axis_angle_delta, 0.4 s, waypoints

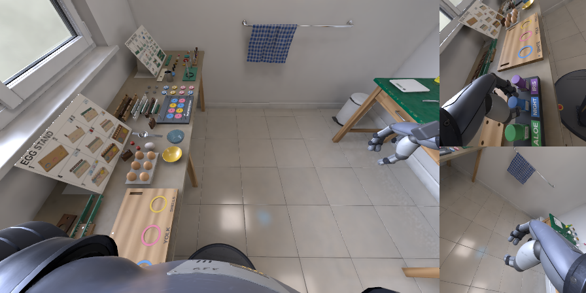R 439 -381 1161, 0 0 -100, 100 0 0, 29, tips 15 25 124, 23 69 125, 6 69 125, -10 40 66, -22 39 59. L -166 234 871, 1 -2 -100, -81 -59 0, 20, tips 15 -28 124, 24 -62 126, 7 -65 125, -10 -41 64, -21 -39 58. Base. Head 9 53. Camera 123 11 1523, 60 9 -79, 15 -99 0

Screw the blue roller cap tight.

right position: 0.0 0.0 0.0; gripper: 2.9; thumb: 0.0 0.0 0.0; index: 0.0 0.0 0.0; middle: 0.0 0.0 0.0; ring: 0.0 0.0 0.0; little: 0.0 0.0 0.0
left position: 0.1 0.0 0.0; rotation: 0.00 0.00 -1.00 45.7; gripper: 0.4; thumb: 0.1 -1.6 -0.5; index: -0.1 0.8 -0.3; middle: -0.1 0.9 -0.3; ring: 0.0 0.0 -0.3; little: 0.1 0.0 -0.3
base: 0.0 0.0 0.0
